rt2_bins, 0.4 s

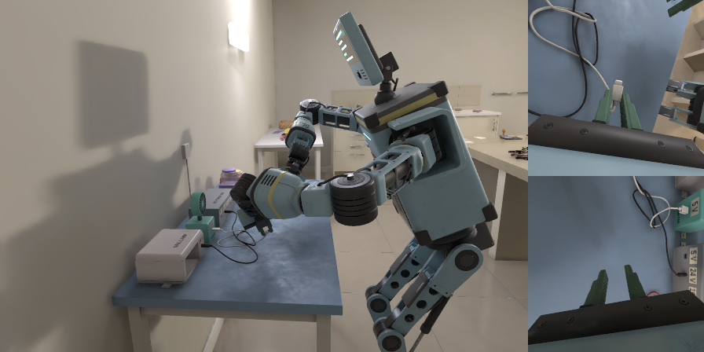R 467 -36 86, 31 39 -86, 88 23 42, 30. L 496 237 84, -16 -58 -80, -90 -25 36, 16. Base. Camera 352 1270 519, 13 -96 -24, -99 -13 -4

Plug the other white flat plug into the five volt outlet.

0 119 55 120 141 162 102 185 127 123 130 140 102 75 255 128 128 128
